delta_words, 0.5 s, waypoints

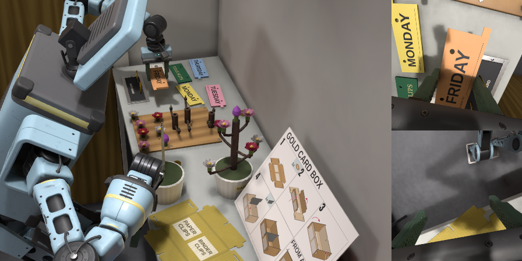R -162 1104 1043, -20 98 -1, -6 0 100, 110. L -142 1093 1816, 1 100 0, -98 1 -21, 57. Base. Camera 1183, 0 60 80, 100 0 0

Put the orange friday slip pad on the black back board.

R right 0 L left 21 away 33 ccw 1 close 5 B500500500
